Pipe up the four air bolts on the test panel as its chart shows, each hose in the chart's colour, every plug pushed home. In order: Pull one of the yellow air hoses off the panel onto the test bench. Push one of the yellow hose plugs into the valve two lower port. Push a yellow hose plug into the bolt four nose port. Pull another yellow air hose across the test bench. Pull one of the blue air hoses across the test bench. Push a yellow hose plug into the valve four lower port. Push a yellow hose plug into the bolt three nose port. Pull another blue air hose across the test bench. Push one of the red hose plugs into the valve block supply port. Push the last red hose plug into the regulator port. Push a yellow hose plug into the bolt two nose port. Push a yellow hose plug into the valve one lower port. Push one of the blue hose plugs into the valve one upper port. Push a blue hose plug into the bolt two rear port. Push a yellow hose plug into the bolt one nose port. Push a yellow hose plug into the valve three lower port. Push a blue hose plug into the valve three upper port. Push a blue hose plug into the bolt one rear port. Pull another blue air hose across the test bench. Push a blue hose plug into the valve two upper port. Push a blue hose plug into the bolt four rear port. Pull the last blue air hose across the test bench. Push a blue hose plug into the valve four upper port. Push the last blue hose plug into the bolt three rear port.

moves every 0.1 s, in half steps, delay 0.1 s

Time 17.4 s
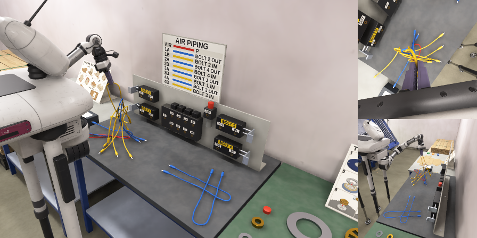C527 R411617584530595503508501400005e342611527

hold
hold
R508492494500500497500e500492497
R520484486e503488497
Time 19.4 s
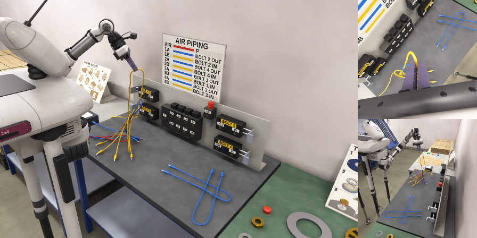C527 R449589558552585508516500401005e354599530

hold
hold
hold
hold
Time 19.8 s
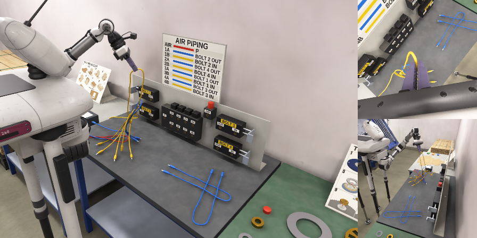C527 R449589559552585508516500401005e354599530

hold
hold
hold
hold
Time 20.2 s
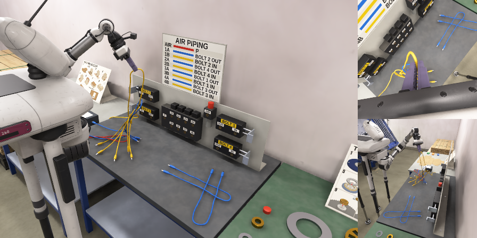C527 R449589559552585508516500401005e354599530

hold
hold
hold
hold
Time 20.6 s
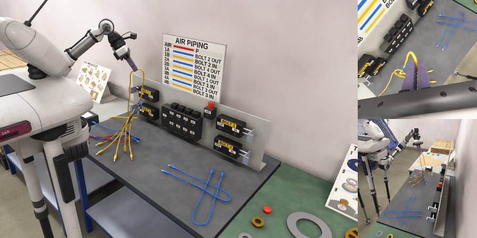C527 R449589559552585508516500401005e354599530

hold
hold
hold
hold
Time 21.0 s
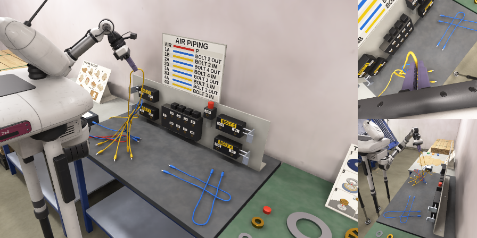C527 R449589559552585508516500401005e354599530

hold
hold
hold
hold
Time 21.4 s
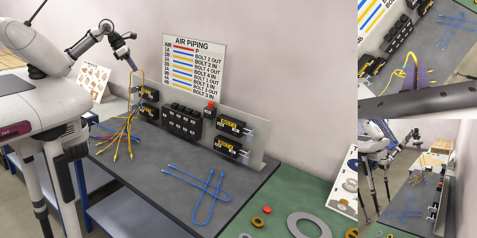C527 R449589559552585508516500401005e354599530

hold
hold
hold
hold
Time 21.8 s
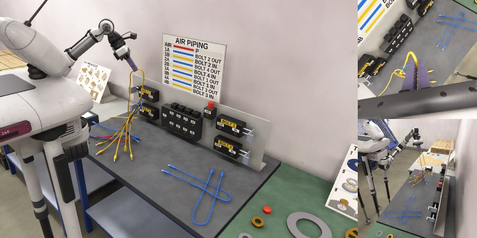C527 R449589559552585508516500401005e354599530

hold
hold
hold
hold
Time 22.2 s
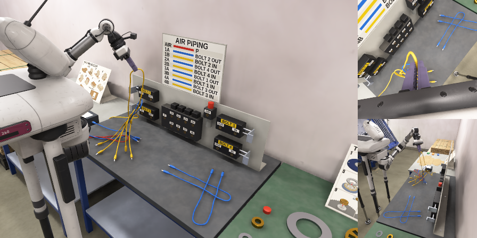C527 R449589559552585508516500401005e354599530

hold
hold
hold
hold
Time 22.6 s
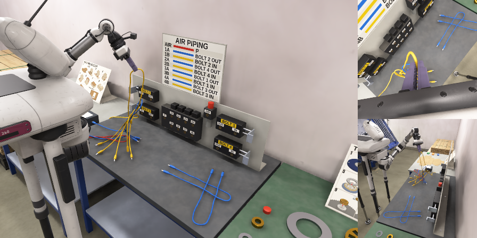C527 R449589559552585508516500401005e354599530

R509496489501504498500
R521494476501506498500
R537490458501512498500
R551486444500516497500
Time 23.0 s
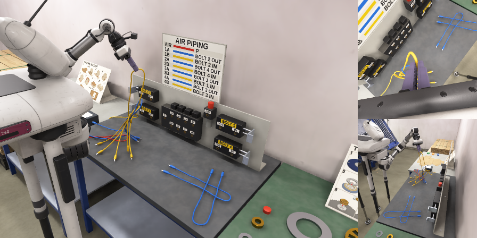C527 R451589556552585508514500401005e355598530

R561484436498520499500e550498528
R565484432500522497500e557496529
R563484430500520497500e552490519
R562484429500520497500e561494521
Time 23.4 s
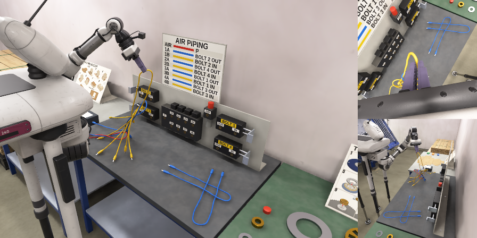C527 R463586543554584500500500400005e365597535

R561484434500520497500e570502526
R557488441500518497500
R541492456498514499500
R526492470498510499500
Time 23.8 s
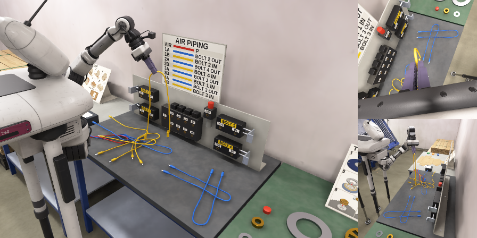C527 R476583529555583492486501401005e378596540

R512496486
hold
hold
R500500500
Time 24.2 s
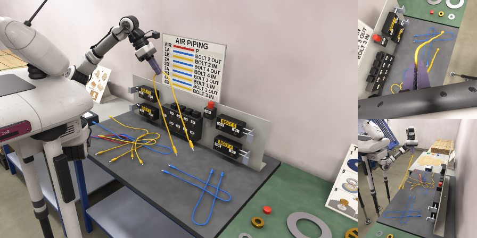C527 R480582525555583489481500402005e382595540

hold
hold
hold
hold
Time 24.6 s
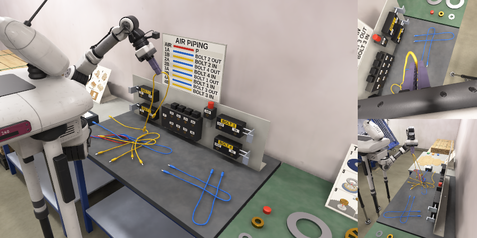C527 R480582525555583490481500402005e382595540

hold
hold
hold
hold
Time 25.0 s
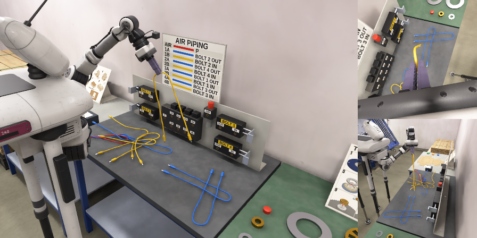C527 R480582525555583490481500402005e382595540

hold
hold
hold
hold
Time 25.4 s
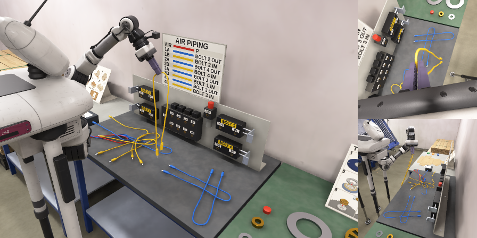C527 R480582525555583490481500402005e382595540

hold
hold
hold
hold
